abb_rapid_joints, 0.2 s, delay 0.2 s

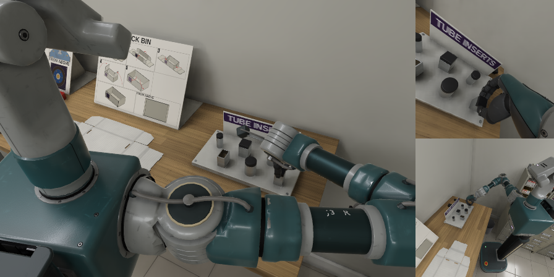R joints 100 87 -117 132 -138 66 -100, 431 -319 931, 0 1 -100, 93 -37 0, 20, tips 14 28 124, 23 62 125, 7 63 124, -10 42 56, -22 42 51. Torso joints 701. Base. Camera -167 -248 1567, 73 17 -66, 18 -98 -4
MoveAbsJ [100.3,87.5,-116.6,132.3,-138.1,66.2,-100.5], vmax, fine, tool0;
g_MoveTo 19.6;
Set_thumb [14.4,28.1,123.9];
Set_index [23.3,62.0,125.0];
Set_middle [6.5,63.4,124.3];
Set_ring [-10.0,42.0,56.0];
Set_little [-22.0,42.3,50.9];
Set_torso [701.4];
Set_base [0.0,0.0,0.0];

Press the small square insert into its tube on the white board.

MoveAbsJ [101.0,87.9,-115.5,132.8,-136.8,67.2,-101.5], vmax, fine, tool0;
g_MoveTo 20.1;
Set_thumb [14.6,27.0,124.0];
Set_index [23.4,63.3,125.2];
Set_middle [6.4,64.7,124.6];
Set_ring [-10.4,41.5,56.7];
Set_little [-21.6,42.3,50.8];
Set_base [-0.1,-0.1,0.0];
